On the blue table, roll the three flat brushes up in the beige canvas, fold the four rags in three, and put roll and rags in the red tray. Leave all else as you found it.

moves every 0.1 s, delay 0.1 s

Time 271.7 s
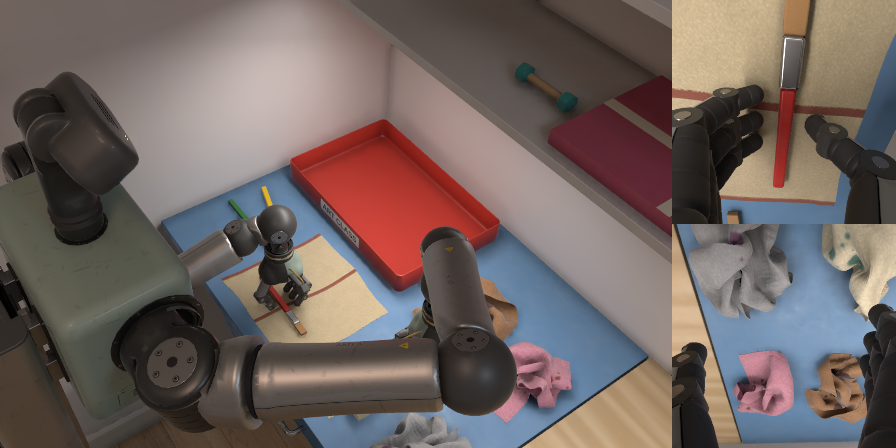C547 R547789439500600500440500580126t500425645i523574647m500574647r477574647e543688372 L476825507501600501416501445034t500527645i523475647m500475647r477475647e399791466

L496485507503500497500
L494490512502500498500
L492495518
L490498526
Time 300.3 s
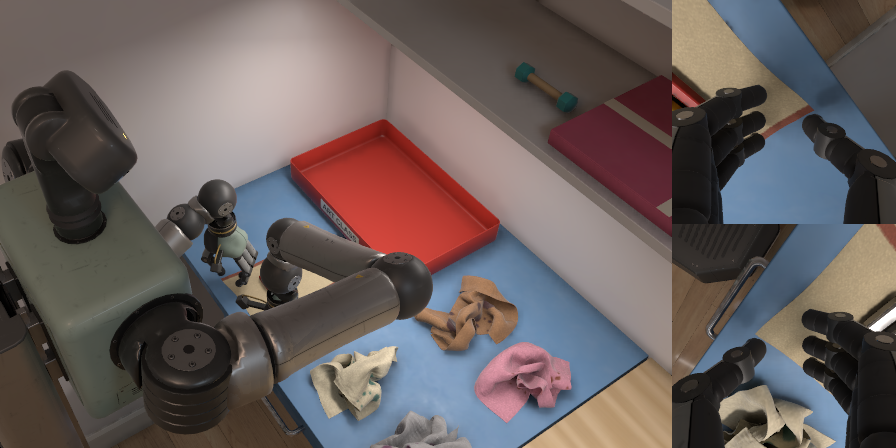C547 R480825474500600500519500598029t500476645i523523646m500523646r477523646e527721429 L447825523503600502402502519030t500525645i523477647m500477647r477477647e386790458

R499505499 L499504499499500501500
R499505498 L498504499498500502500
R499504498 L498504499
R499503499 L499503499
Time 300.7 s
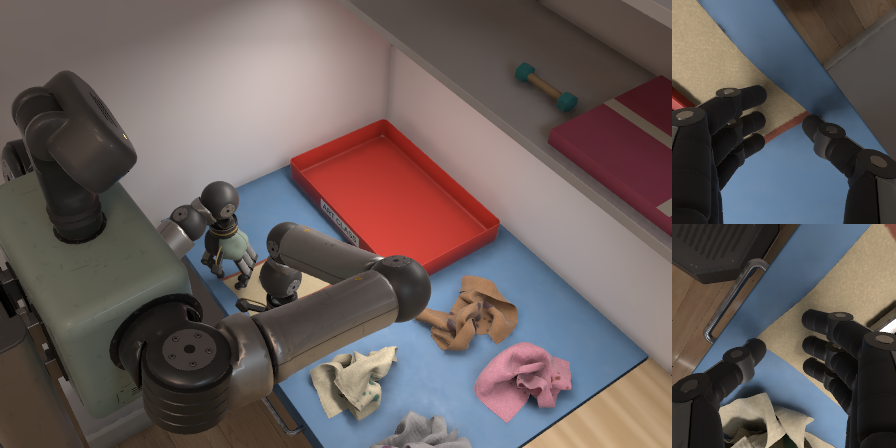C547 R479827474500600500519500598029t500476645i523523646m500523646r477523646e527722429 L446827523500600500402500519030t500525645i523477647m500477647r477477647e387790459

L500501499500500501500
L500499499
hold
hold
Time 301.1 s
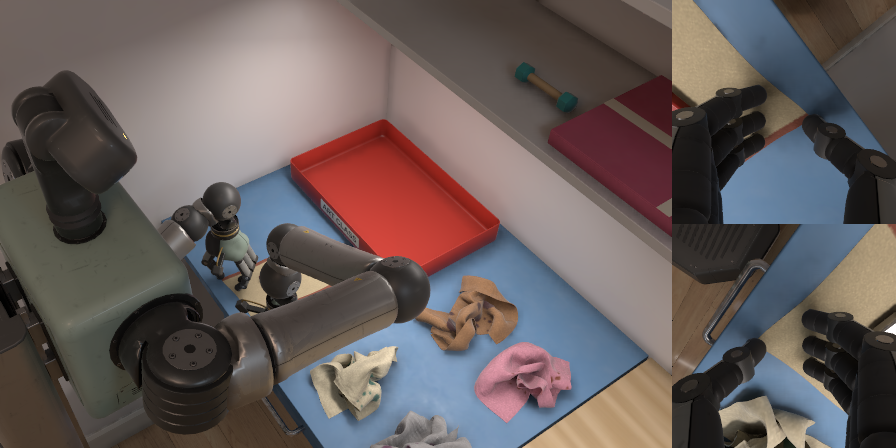C547 R479827474500600500519500598029t500476645i523523646m500523646r477523646e527723429 L447827523499600500402499519030t500525645i523477647m500477647r477477647e387790460

L499500499
R500501499 L499501499
L499502499
R500502499
R499502499 L500501499
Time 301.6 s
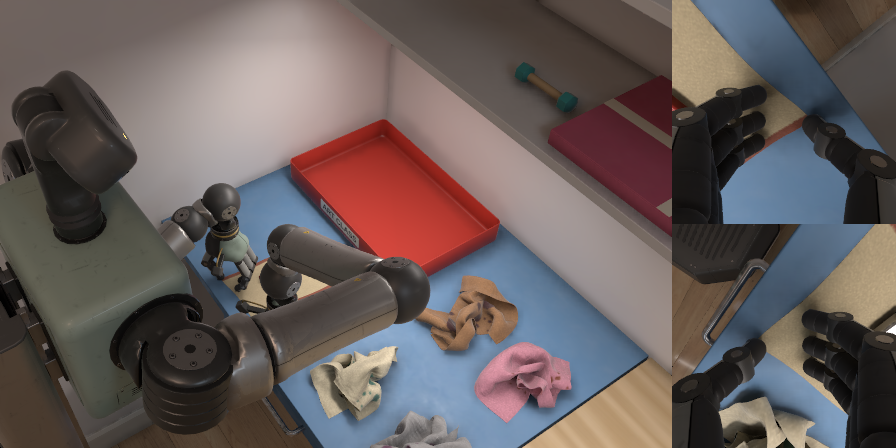C547 R480828474500600500519500598029t500476645i523523646m500523646r477523646e527723429 L446828523500600500402500519030t500525645i523477647m500477647r477477647e386790459

R499502499 L500502499
Li500499500
hold
L499502499500500500500
Rt500499500
